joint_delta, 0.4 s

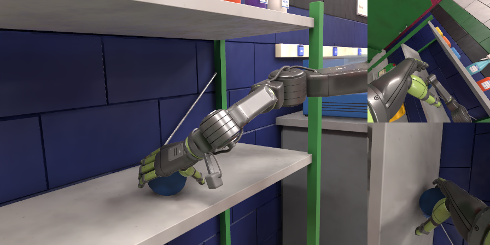R joints 86 25 -101 57 -141 84 -136, 650 -355 881, -22 -65 -72, 95 -31 0, 96, tips 15 -21 118, 21 125 111, 2 119 117, -14 122 112, -29 121 88. L joints 22 16 -4 144 49 -67 94, 404 58 1139, 16 -99 6, -99 -16 3, 96, tips 15 12 123, 21 -106 124, 4 -106 125, -13 -107 122, -28 -104 102. Torso joints 365. Camera 853 382 1151, -30 -94 -15, -95 31 -5

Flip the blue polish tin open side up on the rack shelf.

R507595571582562434540500t500496497i500494505m501501499r502499501l501496504 L500500500500500500500500
